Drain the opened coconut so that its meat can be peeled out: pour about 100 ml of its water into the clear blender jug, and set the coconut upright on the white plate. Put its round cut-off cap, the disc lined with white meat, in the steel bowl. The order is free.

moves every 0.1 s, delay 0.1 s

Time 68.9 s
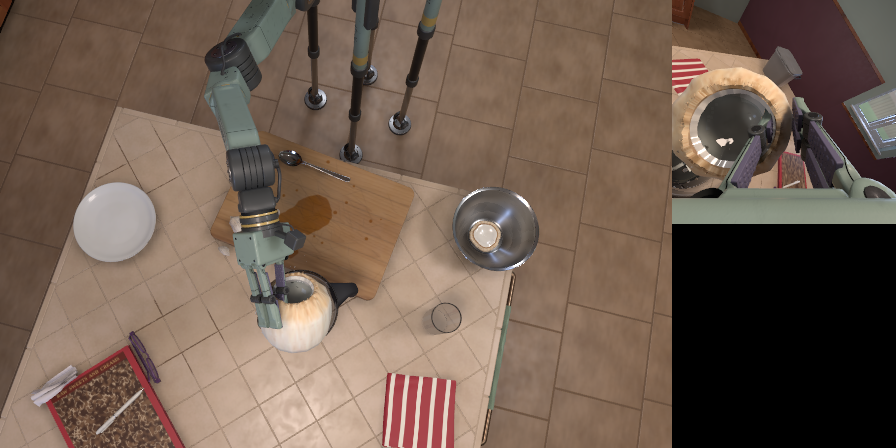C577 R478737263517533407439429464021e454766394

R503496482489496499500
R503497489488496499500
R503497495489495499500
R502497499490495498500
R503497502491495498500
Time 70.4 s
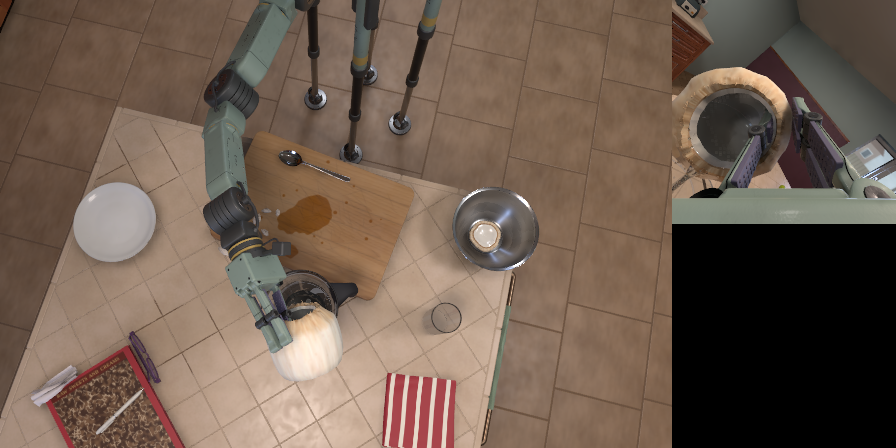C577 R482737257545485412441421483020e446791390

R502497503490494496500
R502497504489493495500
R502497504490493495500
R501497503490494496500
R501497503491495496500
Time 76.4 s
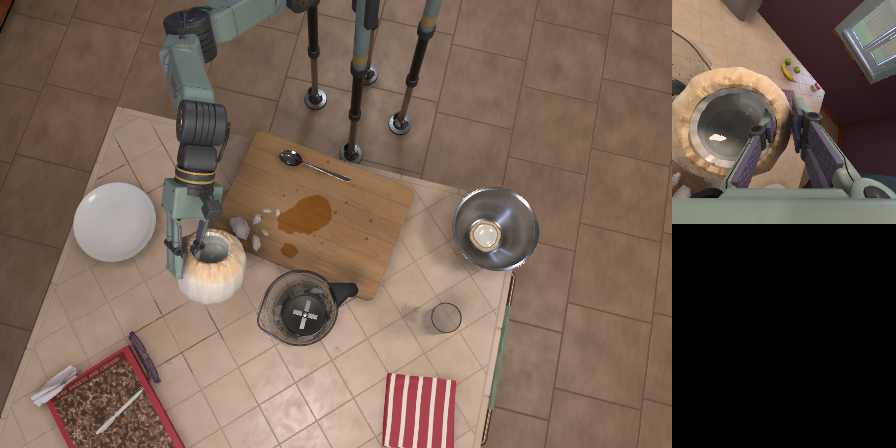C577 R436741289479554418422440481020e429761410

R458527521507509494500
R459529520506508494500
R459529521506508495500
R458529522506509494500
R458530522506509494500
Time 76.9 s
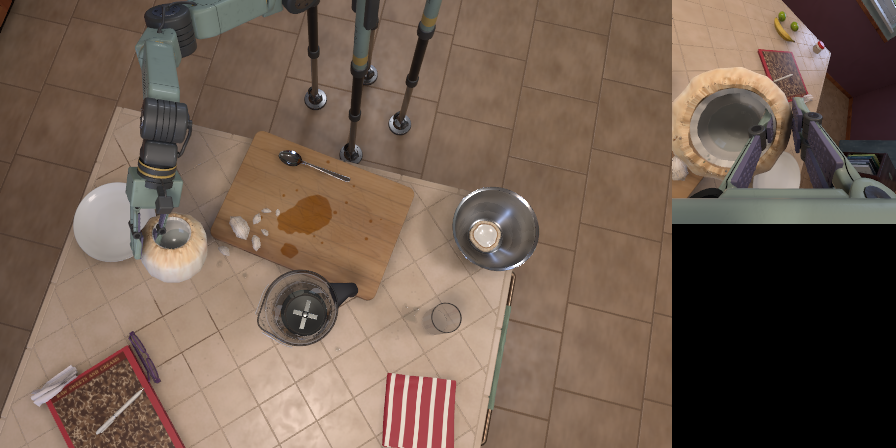C577 R410759302471566431414451489020e414768419

R459530522506508494500
R458530522506508494500
R458530522506509494500
R459529522506509495500
R460529522506508495500e489514508
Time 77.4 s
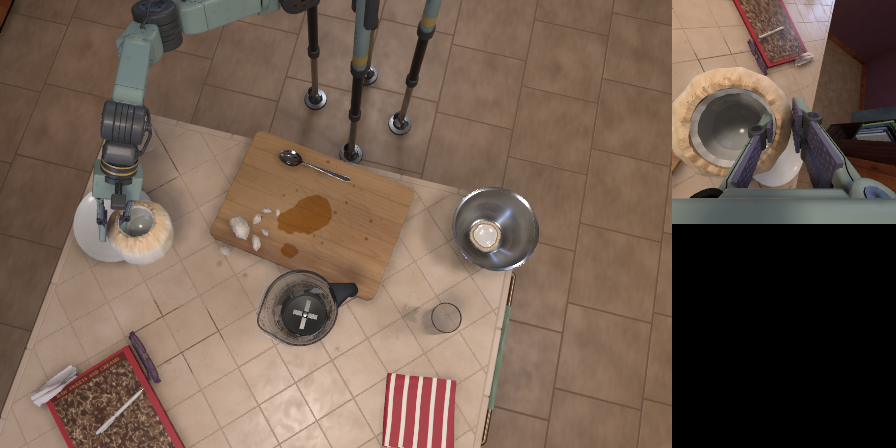C577 R388777314468576443408460499020e405775427

R458529523506508494500
R460529521505508494500
R461529521505508495500
R466529519505507495500
R470530517505506495500
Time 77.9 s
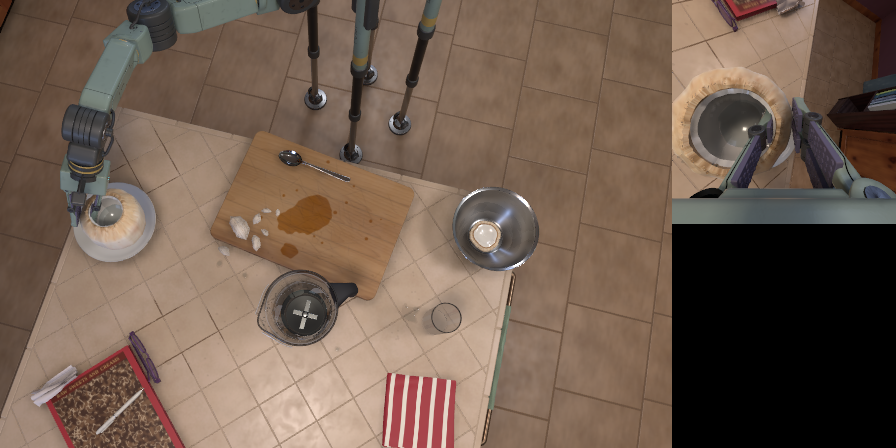C577 R368792324467583455406467508020e401781431

R476531513504504496500
R484529509502502497500
R490526506
R493523504500500498500
R497519502
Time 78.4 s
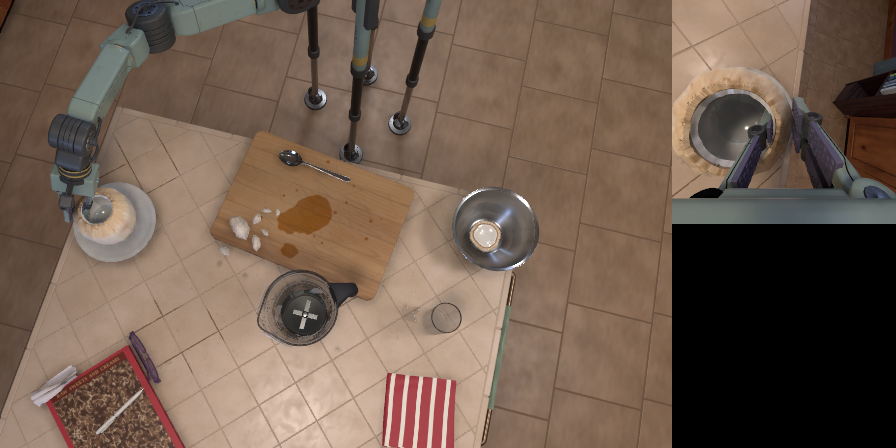C577 R357809329469587461405471511020e398789434

R499512502
R500507502
R501503500500500499500
R501502500
R501502500
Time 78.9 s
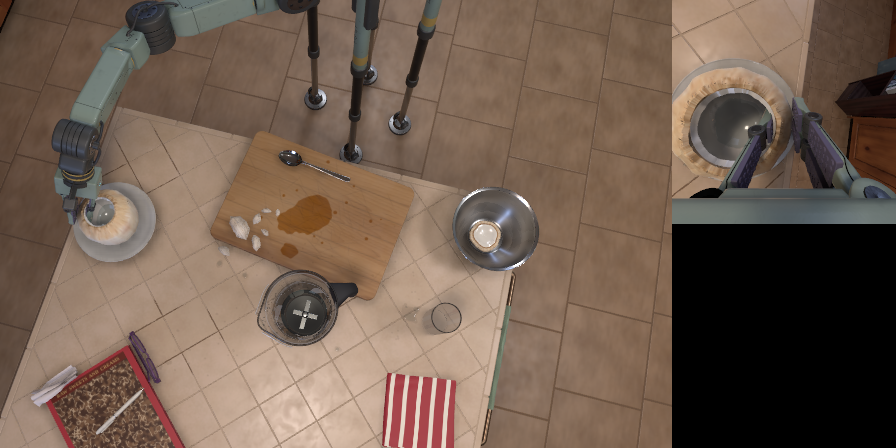C577 R357815330470587461405472511020e396792436

hold
hold
hold
hold
hold
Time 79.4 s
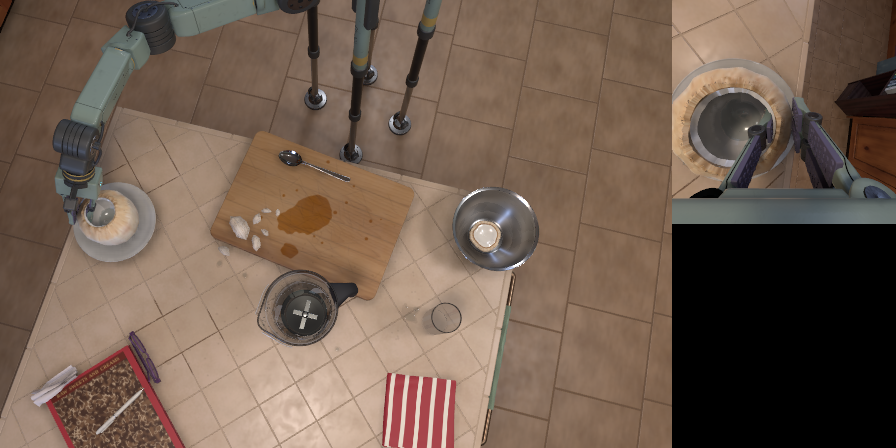C577 R357815330470587461405472511020e396793436

R500501501500500498525
hold
hold
R500501500
hold
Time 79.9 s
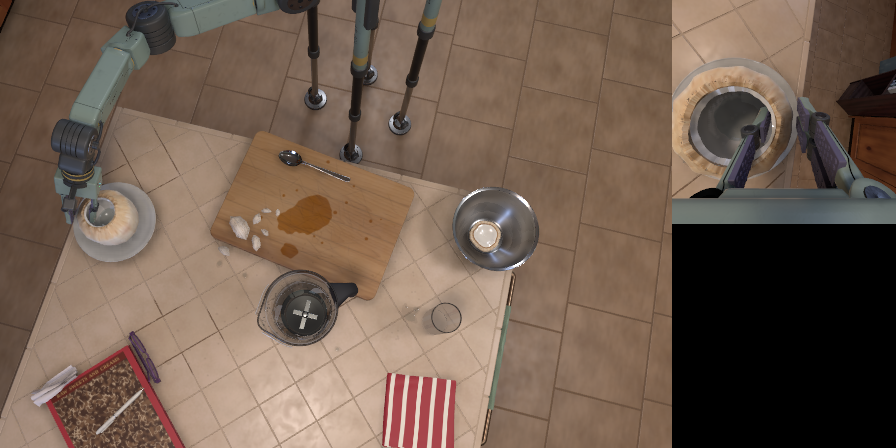C577 R357815330471587461404473511037e396793436

hold
hold
R501497501
R502493503
R504486506
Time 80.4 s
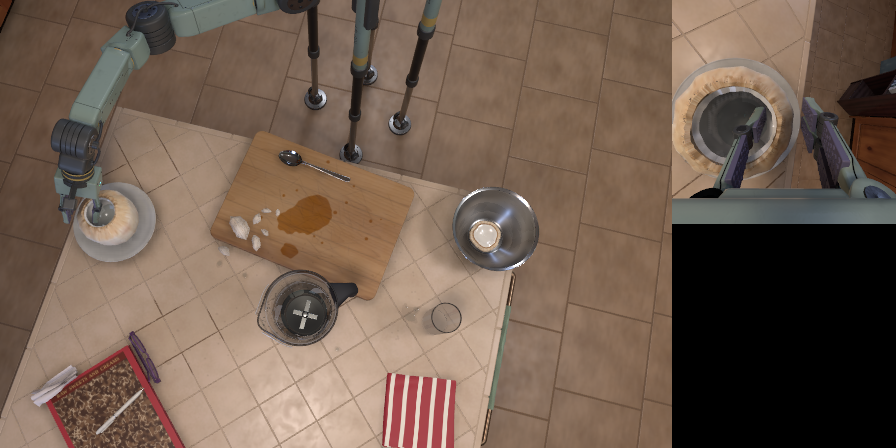C577 R357814330471587461404473511046e396792436

R506480509
R509473512
R511467515e498487508
R512464516e500485507
R512463517e500482507
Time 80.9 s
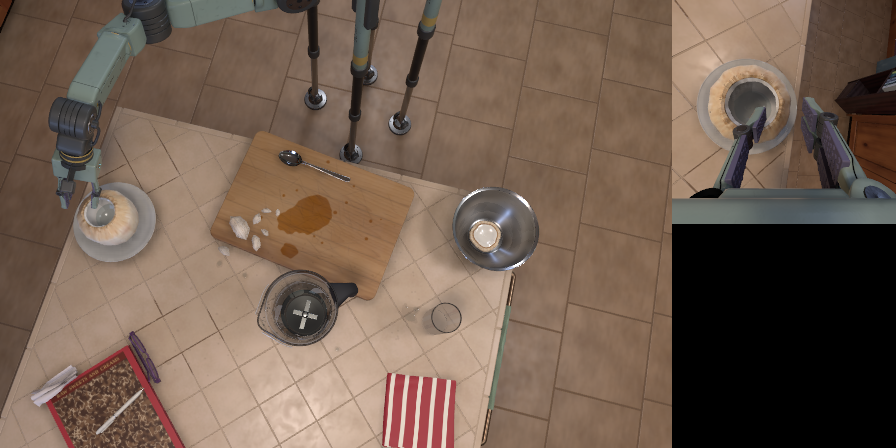C577 R362799337471587461404473511046e395786440

R510470514
R506479509
R503490504
hold
R500500500
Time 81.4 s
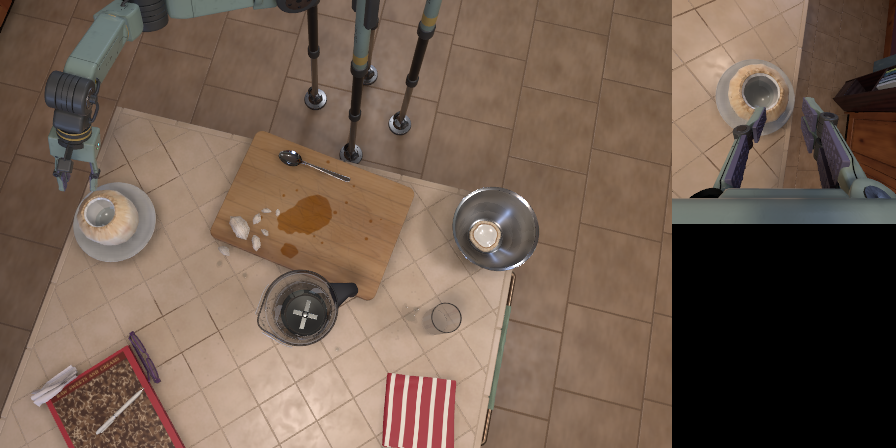C577 R365789342471587461404473511046e396781443

hold
hold
hold
hold
hold
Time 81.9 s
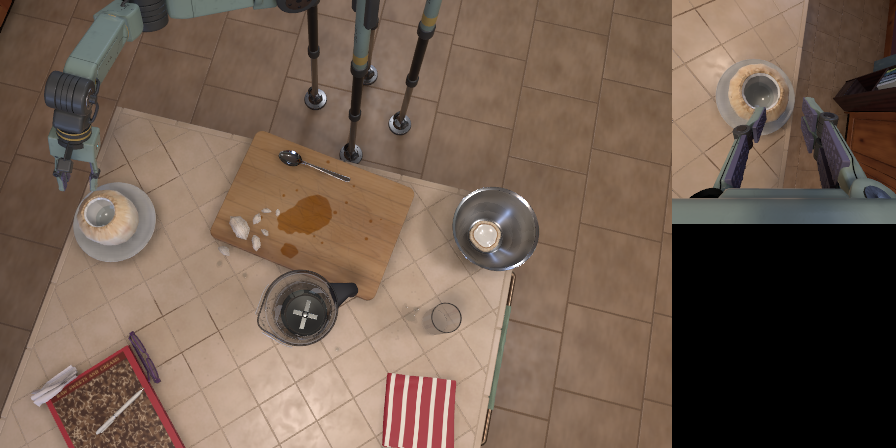C577 R365789341471587461404473511046e396781442

hold
hold
hold
hold
hold
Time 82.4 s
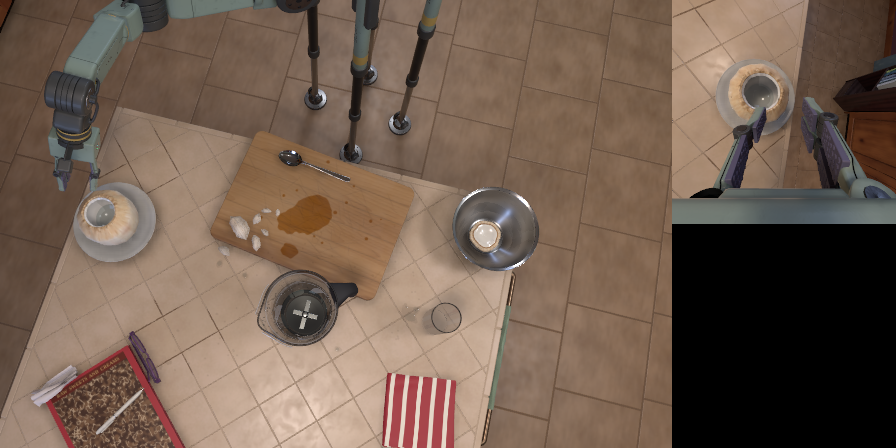C577 R365789341471587461404473511046e396781442

hold
hold
hold
hold
hold
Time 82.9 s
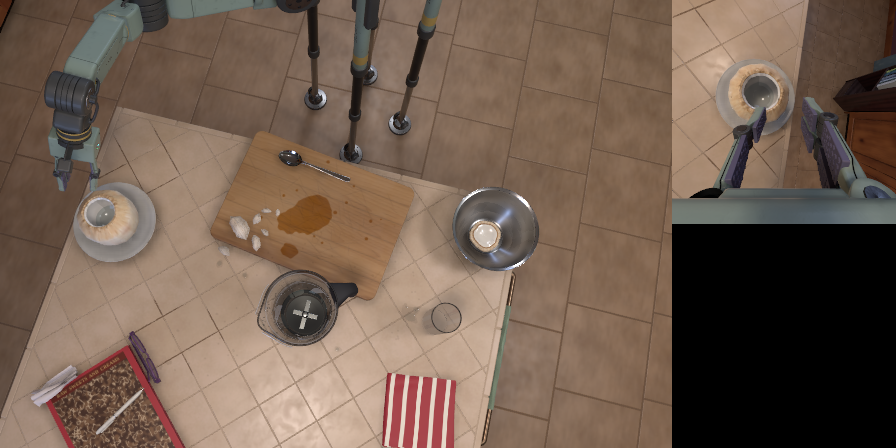C577 R365789341471587461404473511046e396781442

hold
hold
hold
hold
hold
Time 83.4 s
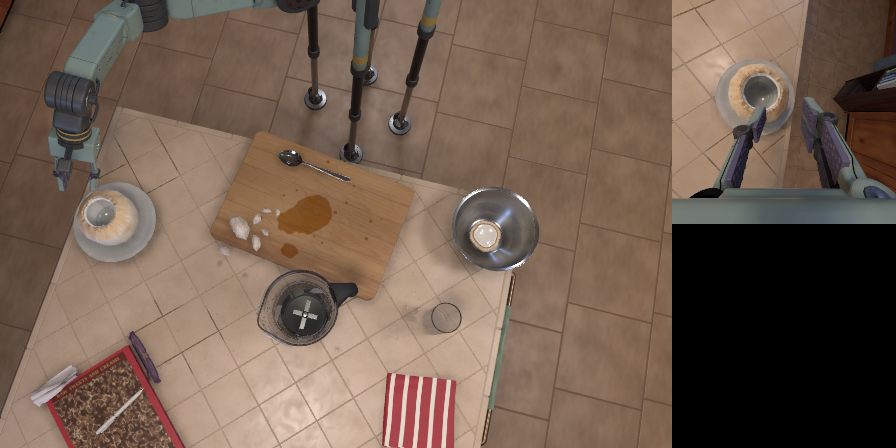C577 R365789341471587461404473511046e396781442

hold
hold
hold
hold
hold
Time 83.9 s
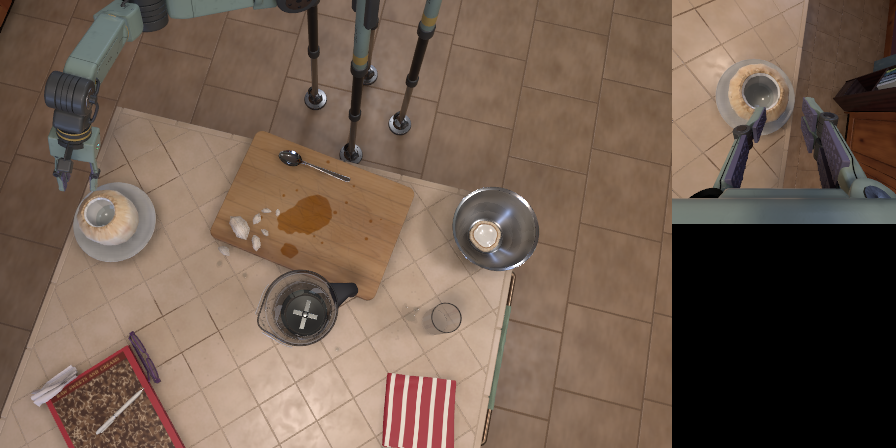C577 R365789341471587461404473511046e396781442

hold
hold
hold
hold
hold
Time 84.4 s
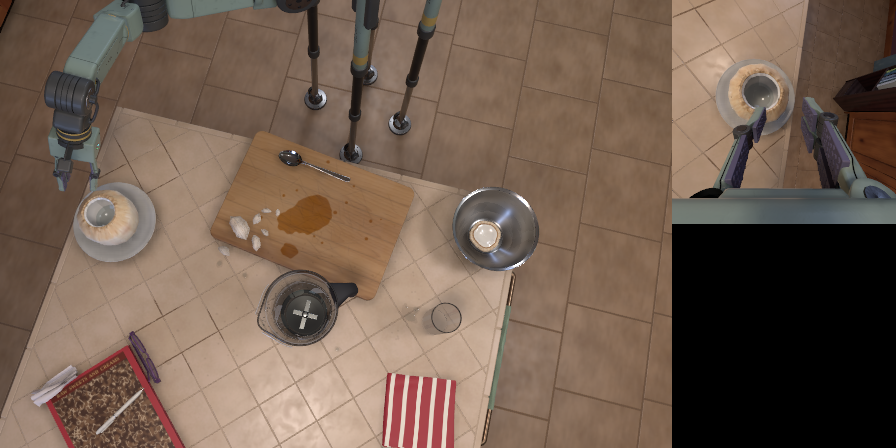C577 R365789341471587461404473511046e396781442

hold
hold
hold
hold
hold
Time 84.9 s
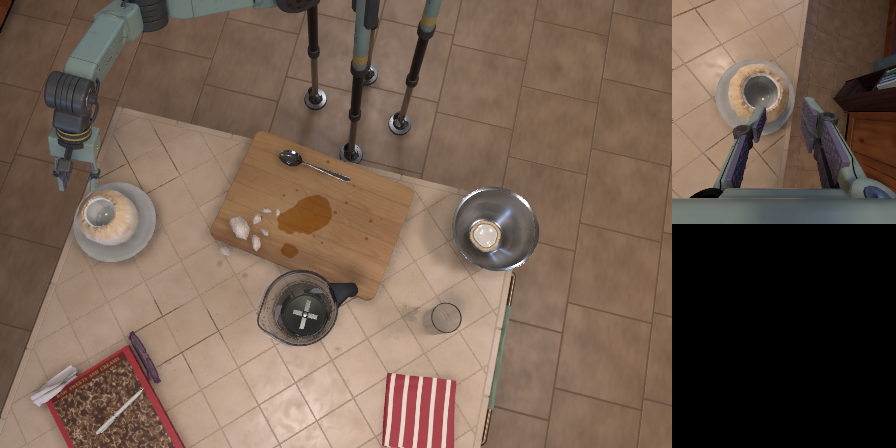C577 R365789341471587461404473511046e396781442

hold
hold
hold
hold
hold
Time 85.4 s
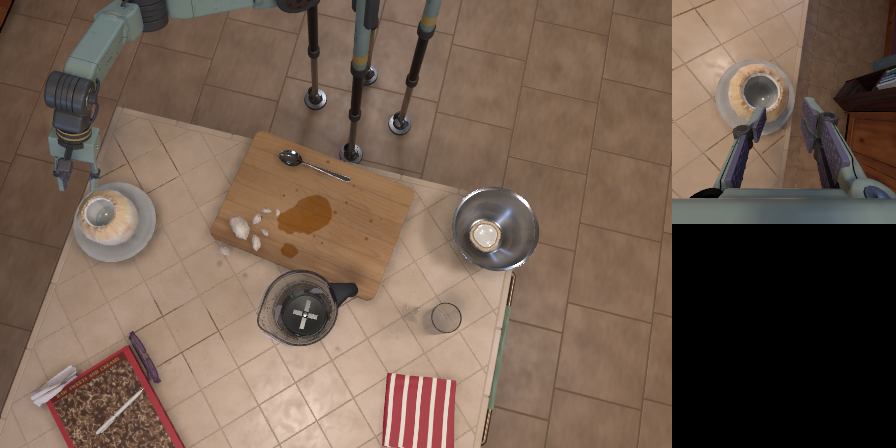C577 R365789341471587461404473511046e396781442

hold
hold
hold
hold
hold
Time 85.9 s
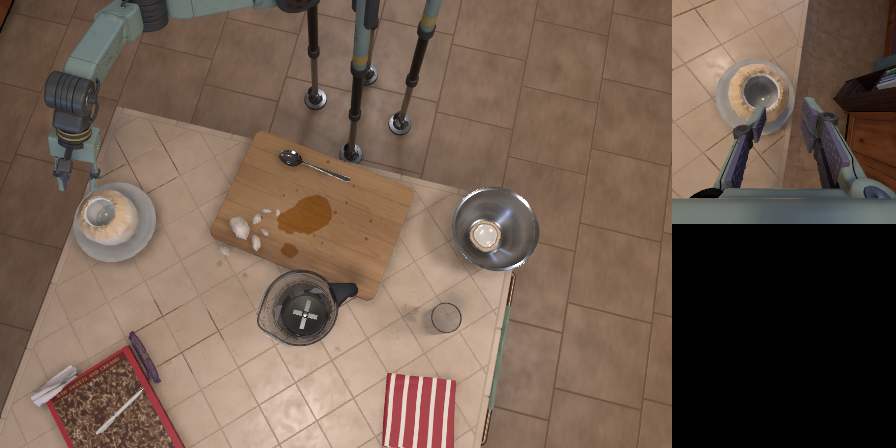C577 R365789341471587461404473511046e396781442

hold
hold
hold
hold
hold
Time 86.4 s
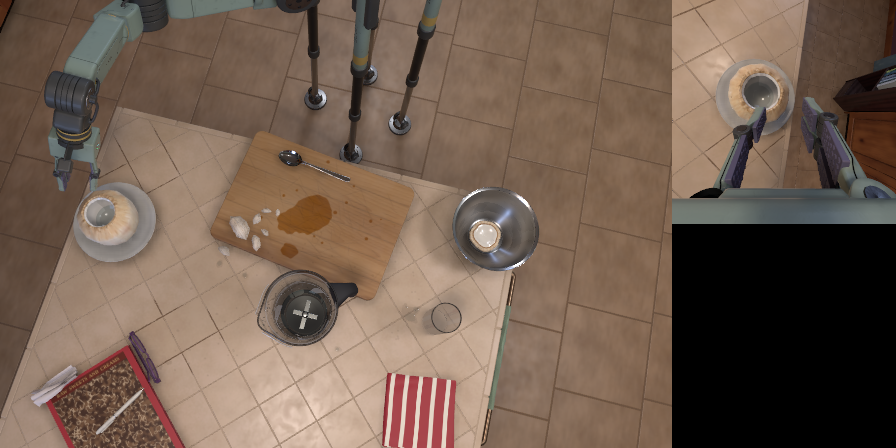C577 R365789341471587461404473511046e396781442

hold
hold
hold
hold
hold
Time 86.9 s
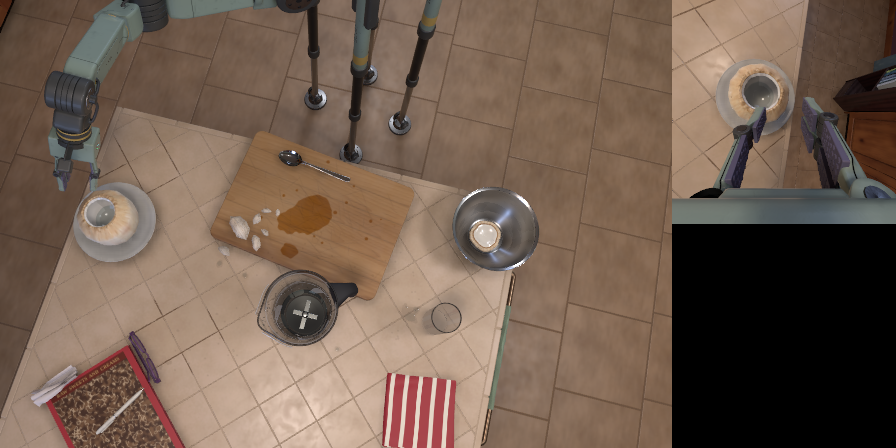C577 R365789341471587461404473511046e396781442

hold
hold
hold
hold
hold
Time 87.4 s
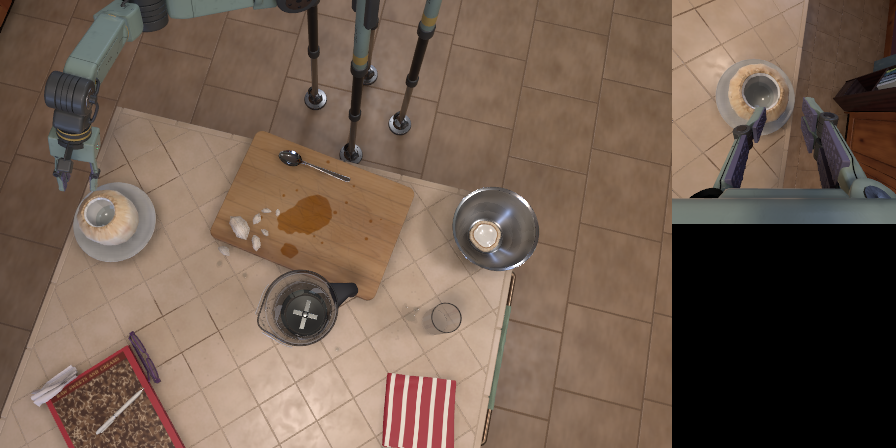C577 R365789341471587461404473511046e396781442

hold
hold
hold
hold
hold
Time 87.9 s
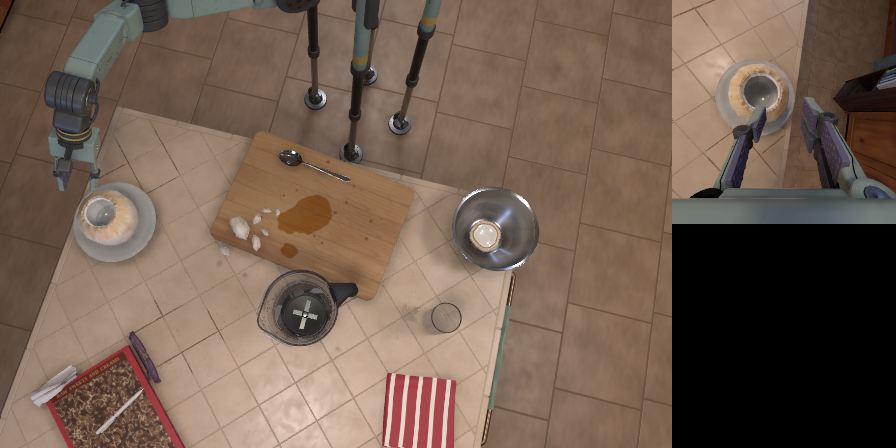C577 R365789341471587461404473511046e396781442

hold
hold
hold
hold
hold
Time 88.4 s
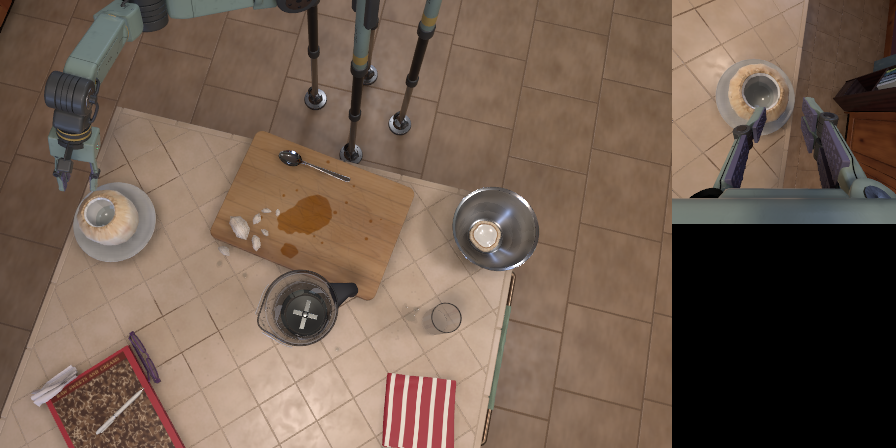C577 R365789341471587461404473511046e396781442

hold
hold
hold
hold
hold
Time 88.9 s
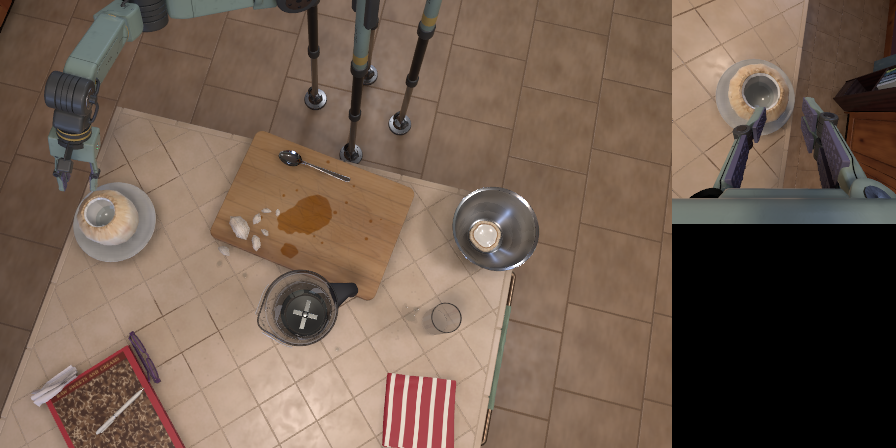C577 R365789341471587461404473511046e396781442

hold
hold
hold
hold
hold
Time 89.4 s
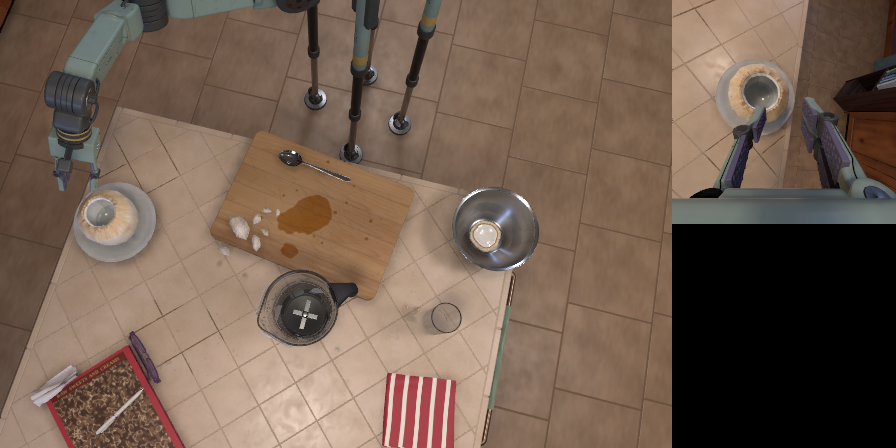C577 R365789341471587461404473511046e396781442

hold
hold
hold
hold
hold
